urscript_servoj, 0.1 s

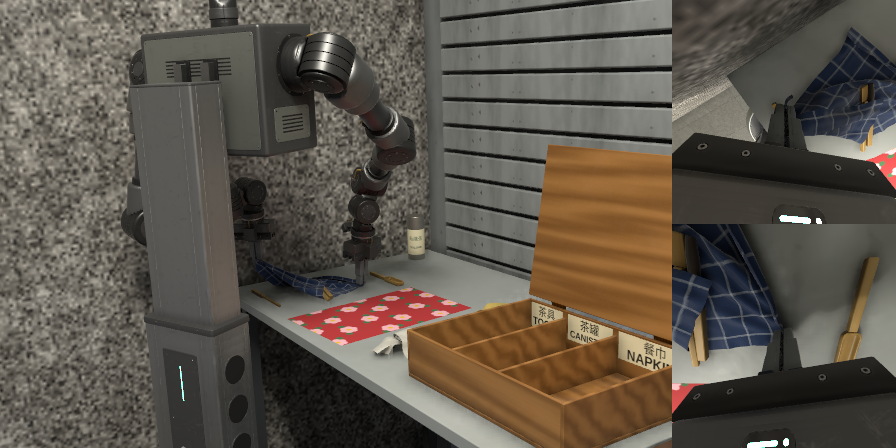R joints 60 -2 -109 51 -51 -10 63, 502 -19 23, 2 12 -99, 99 -17 0, 2. L joints -11 9 -18 116 8 -98 35, 344 225 89, 10 4 -99, 39 -92 0, 3. Torso joints 945. Base. Camera -1256 -1229 639, 79 58 -21, 58 -81 -6
servoj([1.0464, -0.0335, -1.9036, 0.8957, -0.8983, -0.1748, 1.1002]) # right
rq_move(250) # right
servoj([-0.1835, 0.1631, -0.3148, 2.0220, 0.1362, -1.7176, 0.6140]) # left
rq_move(249) # left
set_torso([0.945])
set_base([0.000, 0.000, 0.0000])

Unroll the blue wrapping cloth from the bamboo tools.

servoj([1.0482, -0.0189, -1.9034, 0.9116, -0.8950, -0.1806, 1.1264]) # right
rq_move(254) # right
servoj([-0.1707, 0.1550, -0.3110, 2.0062, 0.1338, -1.7156, 0.6022]) # left
rq_move(242) # left
set_base([0.000, 0.000, 0.0001])
